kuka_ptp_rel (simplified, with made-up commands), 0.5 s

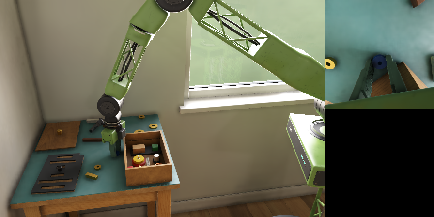R joints -6 54 101 0 25 14, 880 83 1, 1 0 -100, -14 -99 0, 28. Torso joints 669. Base. Camera 494 939 681, 19 -87 -45, -98 -21 0

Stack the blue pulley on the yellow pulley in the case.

PTP_REL {A1 -0.07, A2 -4.19, A3 0.12, A4 -0.03, A5 4.07, A6 0.10}
GRIP(19.5)
